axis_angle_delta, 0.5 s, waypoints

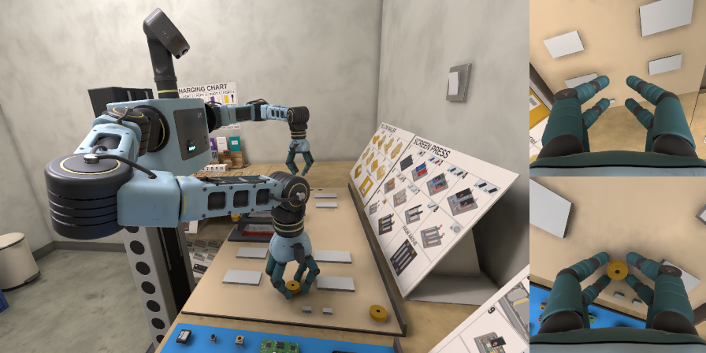R 438 -285 25, 0 1 -100, 87 49 0, 21, tips 19 -19 131, 19 19 131, -19 20 131, -19 -19 131. L 430 238 130, -1 1 -100, -97 25 1, 21, tips 19 19 131, 19 -19 131, -19 -19 131, -19 19 131. Base. Camera 494 -720 410, -21 93 -29, 98 19 -9

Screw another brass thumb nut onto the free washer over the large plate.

right position: 0.0 0.0 -0.1; rotation: 0.61 -0.74 -0.27 0.1; gripper: 0.7; thumb: 0.0 0.9 0.0; index: 0.0 -0.7 0.0; middle: 0.0 -1.0 0.0; ring: 0.0 0.8 0.0
left position: 0.0 0.0 0.0; thumb: 0.0 0.0 0.1; index: 0.0 0.0 0.0; middle: 0.0 0.0 0.0; ring: 0.0 0.0 0.0
